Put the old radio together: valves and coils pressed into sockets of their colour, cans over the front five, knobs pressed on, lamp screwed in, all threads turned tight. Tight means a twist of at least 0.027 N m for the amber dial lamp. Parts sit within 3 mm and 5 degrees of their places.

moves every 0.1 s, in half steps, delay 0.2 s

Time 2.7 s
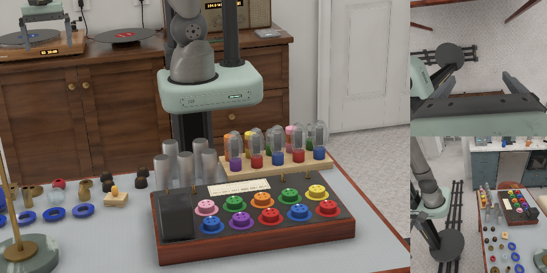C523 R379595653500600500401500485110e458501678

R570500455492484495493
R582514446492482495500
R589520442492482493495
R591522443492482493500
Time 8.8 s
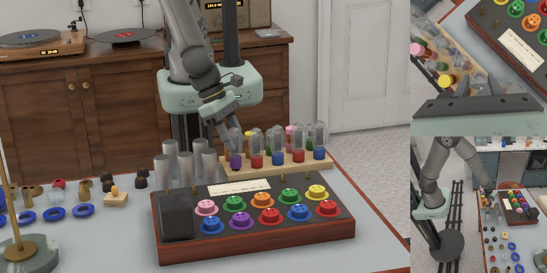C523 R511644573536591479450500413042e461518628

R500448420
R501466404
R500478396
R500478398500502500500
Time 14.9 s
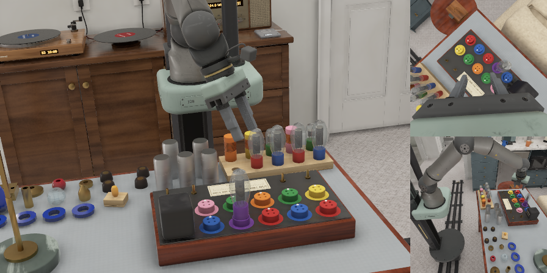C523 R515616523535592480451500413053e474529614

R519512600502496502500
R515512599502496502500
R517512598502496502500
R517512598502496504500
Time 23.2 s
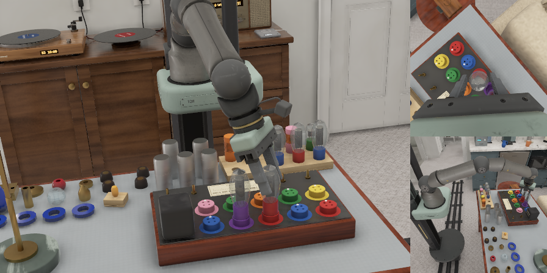C523 R526637500531594486456501410053e487561594

hold
R500476500
R500448502
R503424514
R504418530
R508428555498500498500
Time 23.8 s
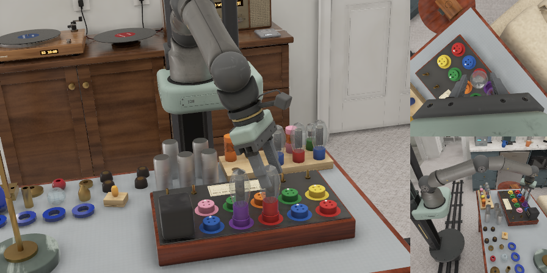C523 R526631501531594486456501410053e487558595

R512450577
R513478593498498498500
R515498597498498496500
R515508597
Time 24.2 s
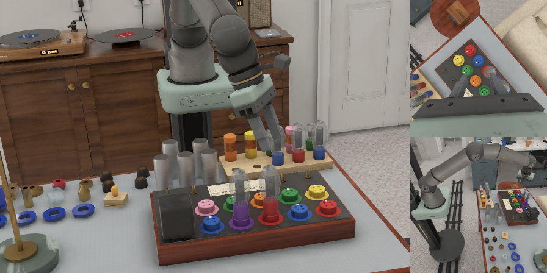C523 R528616512532594485456500410053e485539605

R515512599500500498500
R517512600500498496500
R515512599
R515512597500500498500
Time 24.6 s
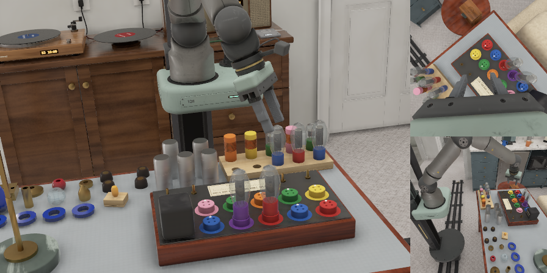C523 R531617533534593483456500410053e482523619

R517512598498500498500
R517512600
R513514597500498498500
R513524589500498496500
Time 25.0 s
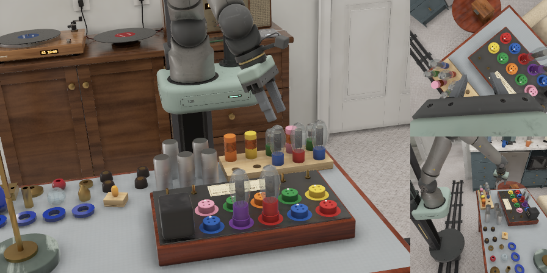C523 R535619555536592482457500410053e480513632

R512536577
R508544551500500498500
R504544524
R502532506
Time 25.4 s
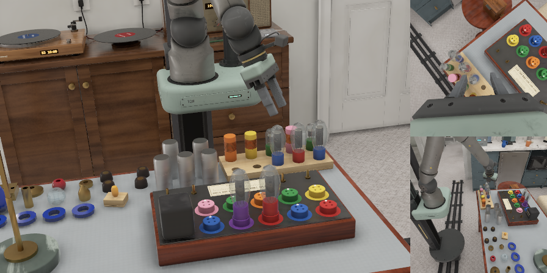C523 R537625575538591482457500410053e480509640

R502518502
hold
hold
hold
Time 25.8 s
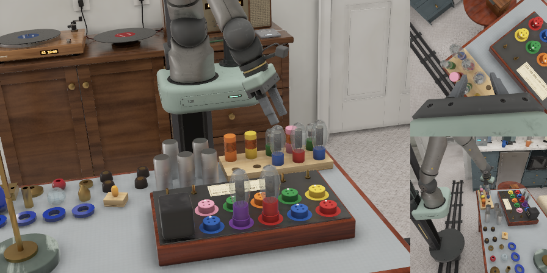C523 R538632578538591482457500410053e479511636

hold
hold
R500522500
R500546500
R500560498
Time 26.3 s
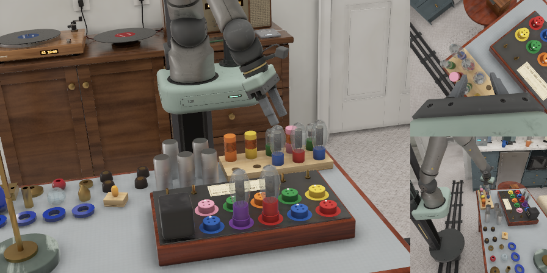C523 R538632578538590482457500410053e479511636

R500558500
R500548500
R500536500
R500518500
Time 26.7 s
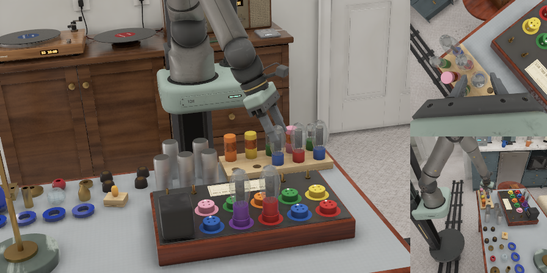C523 R538645578538591482457500409053e479517627

hold
R498500500
R498500500500500500460
R500500500500500500460
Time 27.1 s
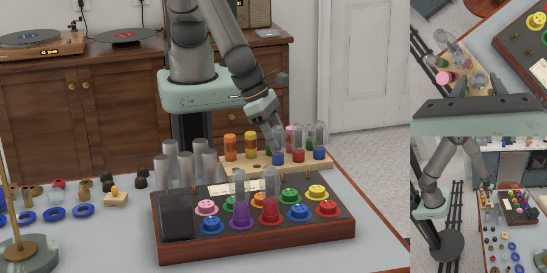C523 R538648578538591482457500409053e479520623

R500500500500500500460
R500500500500500500490
R500500500500500500490
R500500500500500500490
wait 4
R500472498
R500444494
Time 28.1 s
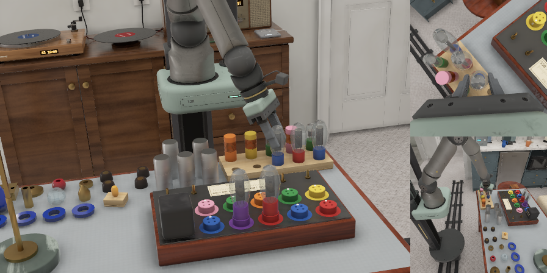C523 R538648578538591482458500409042e479520623

R502428472
R504430442
R504448418e516500501
R503466404
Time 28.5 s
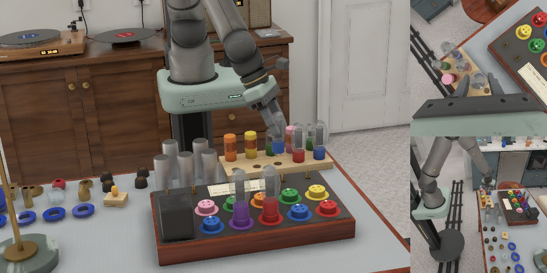C523 R538636573538591482458500409042e479515629

R506476396
R504478396500502500500
R504480396
R504478396
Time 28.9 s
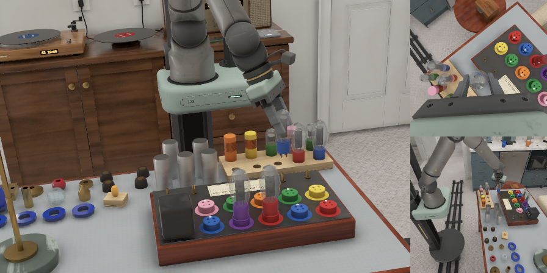C523 R539629552538591483457501409042e482518626

R504478398
R504478398
R506478396498502500500
R506480396
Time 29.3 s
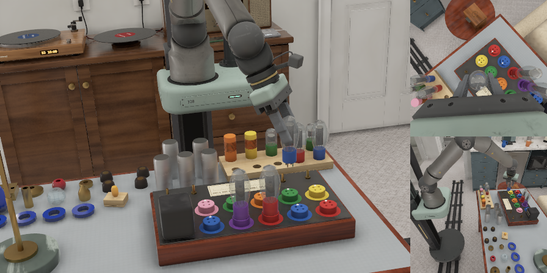C523 R540624530538591483457501410042e485528615

R505498402
R505520412
R502538444
R500546478
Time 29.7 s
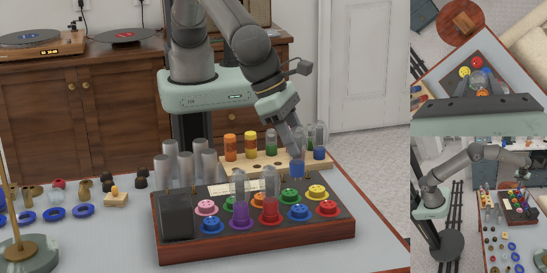C523 R541623508538591483457501410042e490544603

R500532494
R500518498
R500506500
hold
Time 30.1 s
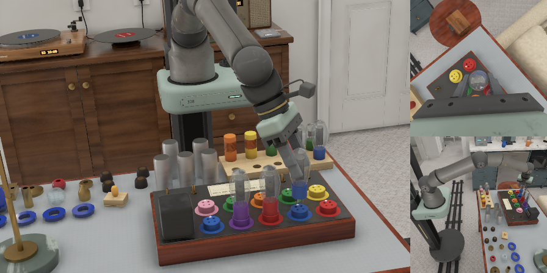C523 R541631503538591482456500410042e492555597

R500500500
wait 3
R500504500500502500500
R500510500
R502514500
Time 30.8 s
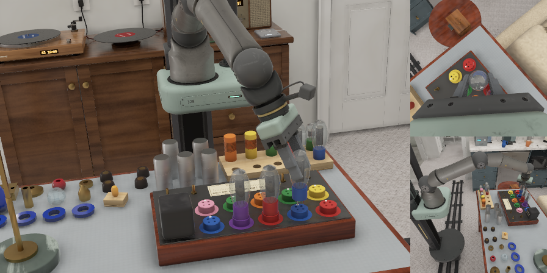C523 R541631503538591482456500410042e492556597

R500518500
R500522500
R500528500
R500538500
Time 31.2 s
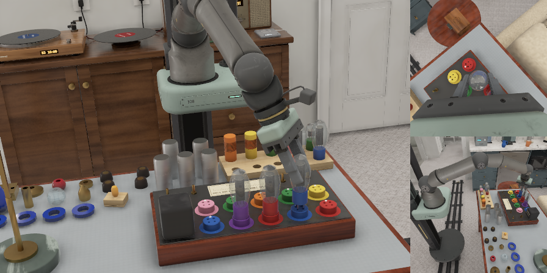C523 R541634503538591481456500410042e492557597

R500548500
R498548500
R500536502
R500518502
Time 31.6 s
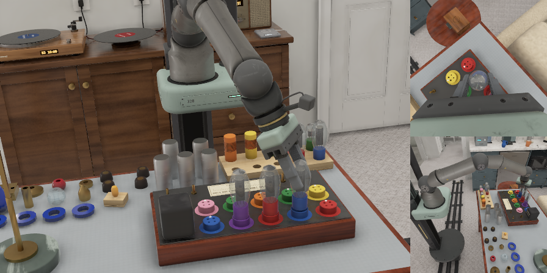C523 R541637503539590480456500410042e492558596

R500500502
R500496502
hold
hold
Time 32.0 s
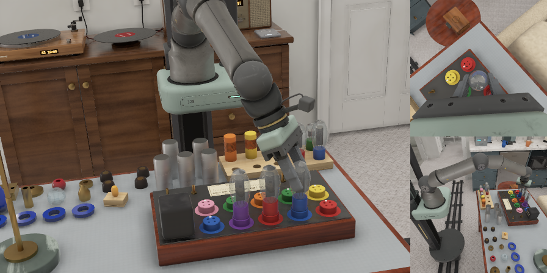C523 R541638503538590481456500410042e492558596

R500494502502500500511
hold
hold
hold
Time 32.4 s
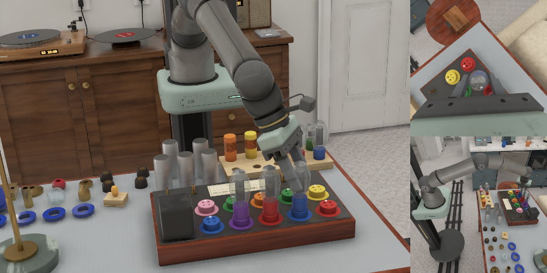C523 R541637503538591481456500410053e492558596

hold
hold
R500476500
R500448502
R501424514
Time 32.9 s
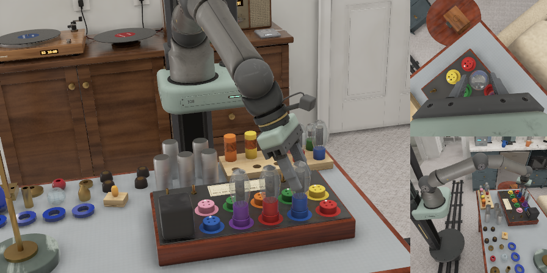C523 R541636503538591482456501410053e492558596

R504418528
R508430555
R510450577
R511476591
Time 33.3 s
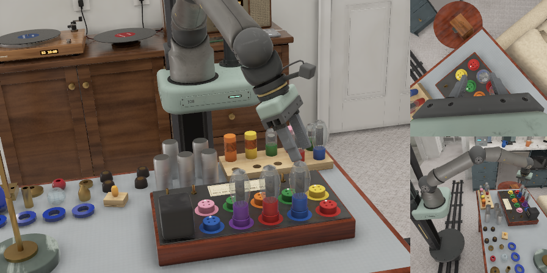C523 R542620507538591481456500410053e491548600

R513498597500498500500
R515508599
R513510599
R513512597
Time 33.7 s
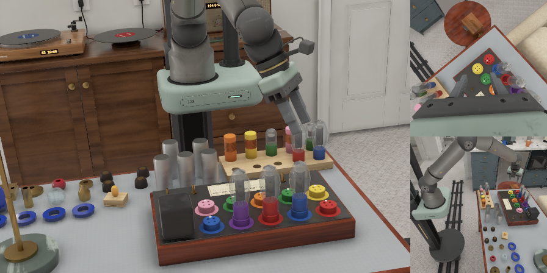C523 R545616528538590481456500410053e489530613

R515512597
R515512599
R513512599500498500500
R513512597
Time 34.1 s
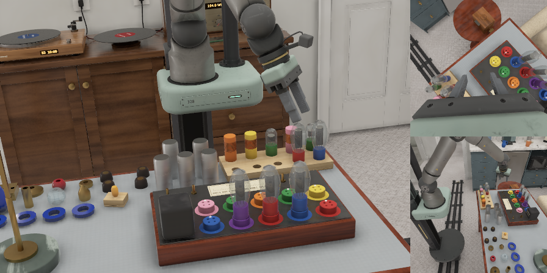C523 R548618549538591481456500410053e488518626

R513514595502498500500
R513524591
R510536579
R506544551
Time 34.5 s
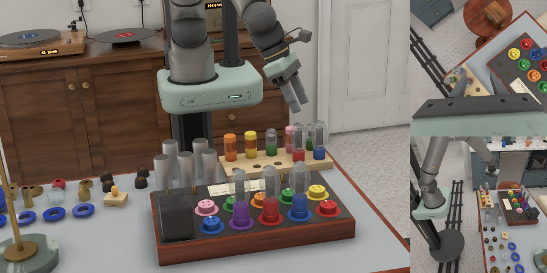C523 R551622571538590482457500410053e487511637

R504544522
R502532506
R500518502
hold
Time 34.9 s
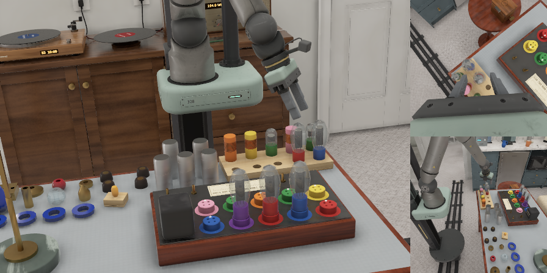C523 R552631580538591482457500410053e489510637

hold
hold
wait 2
R500524500
R500546500
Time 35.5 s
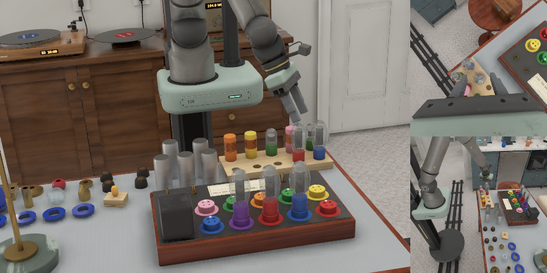C523 R552632581538591482457500410053e489511636

R500560500
R500558500
R500550500
R500536500
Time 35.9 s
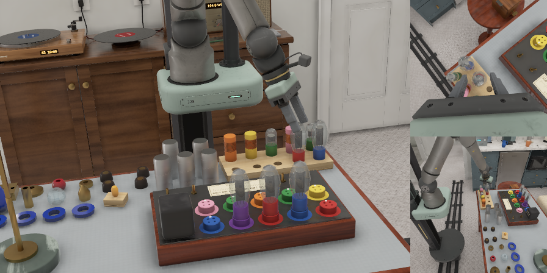C523 R552640580538591482457500410053e490516629

R500518502
hold
hold
R500500500500500500460
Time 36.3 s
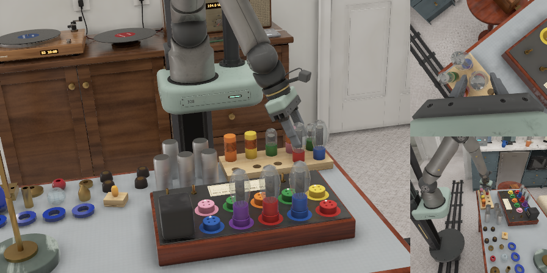C523 R552648580538591482457500410053e490520623

R500500500500500500460
R500500500500500500460
R500500500500500500490
R500500500500500500490
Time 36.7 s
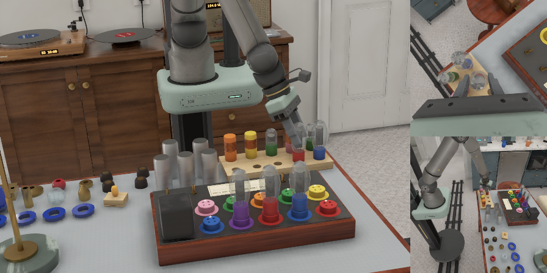C523 R552648581538591482457500410042e490520623

R500500500500500500490
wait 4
R500472498
R500444494
R502428472
R504430442
R504448416e510502499
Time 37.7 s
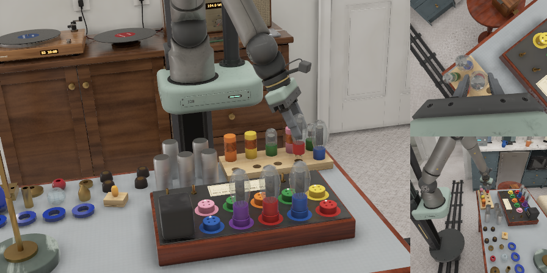C523 R552640579538591482458500409042e490517628

R507468404e514518475
R508476396
R506478396498502500500
R506478396
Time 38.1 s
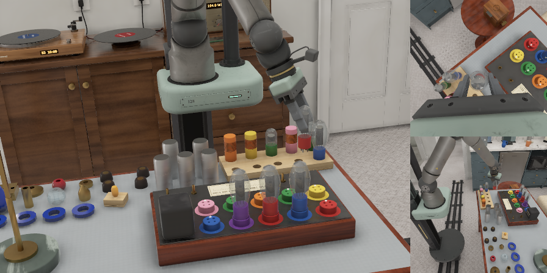C523 R553630561538591483458501409042e491517628

R508478396
R506478396
R508478396
R508476396
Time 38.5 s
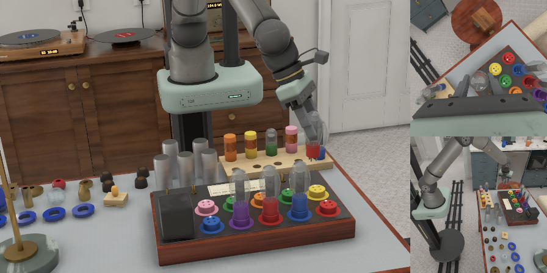C523 R555625538538591482457500410042e494525618

R506480398498502500500
R505498402
R507520412
R504538444
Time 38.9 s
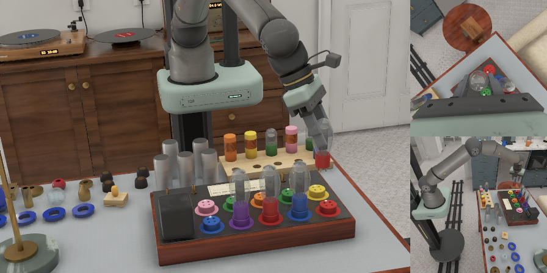C523 R556621515538591482457500410042e498540607

R502544478
R500532494
R500520498
hold
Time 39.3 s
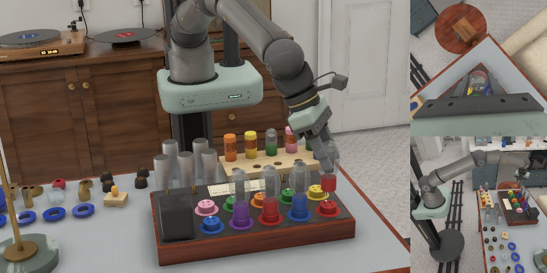C523 R557630505538591481456500410042e501556598

hold
hold
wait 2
R500506500502502500500
R500512500
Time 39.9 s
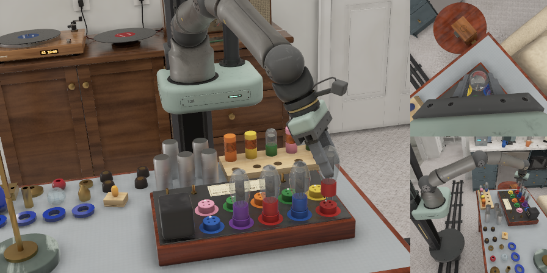C523 R557631505538591481456500410042e501557598

R500516500
R500516500
R500522500
R500528500
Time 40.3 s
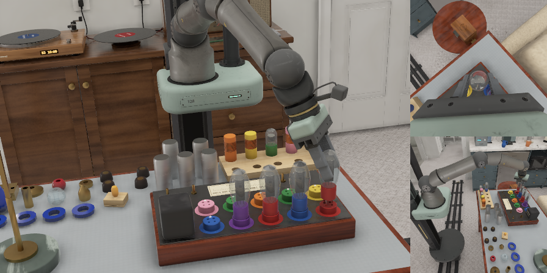C523 R557634505538591482456500410042e501558597

R500538500
R500548500
R498548500
R498540500
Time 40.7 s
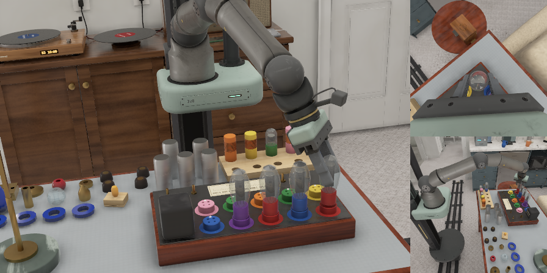C523 R557636505539590481456500410042e501560597

R498518502
R498500502
R500496502
R500494500
